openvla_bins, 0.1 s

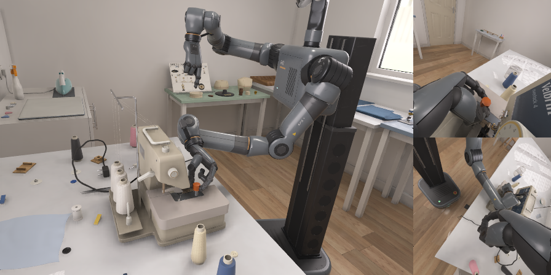R -70 -267 1126, -33 56 76, 22 83 -51, 0, tips 35 77 95, 30 110 121, 6 40 65, -13 38 60. L -28 147 810, -32 84 -43, -95 -29 15, 5, tips 17 -31 123, 25 -62 125, 6 -45 64, -14 -43 56. Base. Camera 1312, 6 -92 -38

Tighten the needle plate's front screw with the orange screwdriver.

128 128 128 128 128 128 0 128 128 128 128 128 128 128 128 128 128 128 128 128 128 128 128 128 128 0 128 128 128 128 128 128 128 128 128 128 128 128 128 128 128
